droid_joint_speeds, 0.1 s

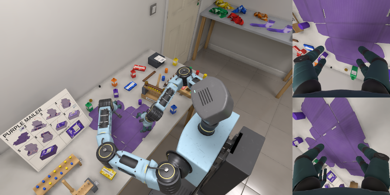R joints 85 26 -103 120 52 -85 -51, 423 -36 106, 44 -2 -90, -78 49 -40, 79, tips 19 -48 131, 19 47 130, -19 48 130, -19 -47 131. L joints 76 19 -81 65 82 -61 -46, 624 21 120, 26 -38 -89, 4 92 -38, 81, tips 19 48 131, 19 -49 131, -19 -49 131, -19 49 131. Torso joints 707. Base. Camera 2 480 1117, 40 -53 -75, -78 -63 2

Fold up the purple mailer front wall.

[-0.17, -0.15, 0.36, -1.02, 0.23, 0.38, 0.05, 0.28, 0.000, 0.000, 0.000, 0.000, 0.000, 0.000, 0.000, 0.000, 0.000, 0.000, 0.000, 0.000, -0.11, 0.24, -0.13, 0.16, -0.40, 0.25, 0.04, 0.28, 0.000, 0.000, 0.000, 0.000, 0.000, 0.000, 0.000, 0.000, 0.000, 0.000, 0.000, 0.000, 0.000, 0.000, 0.000, 0.00]
